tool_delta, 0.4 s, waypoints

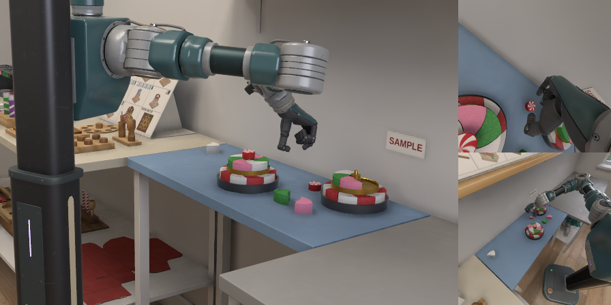R 189 411 1659, 4 100 -9, 83 2 56, 28, tips 16 17 107, 16 76 108, 6 43 74, -10 40 66, -22 39 59. Base. Camera 1307, 1 24 97, 100 -3 0

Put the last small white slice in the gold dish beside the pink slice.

R615503489495504443501t499500500i500500500m500500500r500500500l500500500 B500500500
